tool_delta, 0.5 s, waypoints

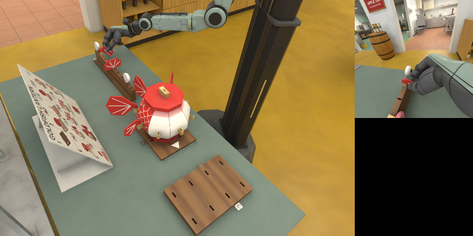R -330 724 1165, -55 72 -42, -61 -1 80, 0, tips 19 47 149, 31 65 150, 7 65 150, -14 50 70. Base. Camera 1584, 4 73 68, 100 -6 0

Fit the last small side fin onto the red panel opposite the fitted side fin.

R550420471501500503500t501513495i499494498m500493497r500501498
